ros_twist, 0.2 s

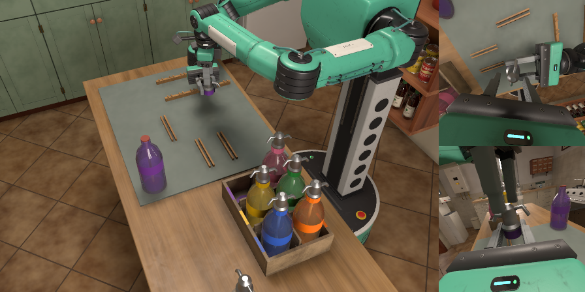R 554 -62 183, 20 98 -1, 98 -20 1, 37. L 553 -62 241, 0 0 -100, -52 -85 0, 50. Base. Camera 979 984 1055, -28 -64 -71, -91 42 -2

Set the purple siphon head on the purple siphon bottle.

right_twist: {linear: {x: 0.000, y: 0.000, z: 0.000}, angular: {x: 0.00, y: 0.00, z: 0.00}}
right_gripper: {position: 0.027}
left_twist: {linear: {x: 0.003, y: 0.000, z: -0.076}, angular: {x: 0.00, y: 0.00, z: 0.00}}
left_gripper: {position: 0.050}
cmd_vel: {linear: {x: 0.000, y: 0.000}, angular: {z: 0.00}}
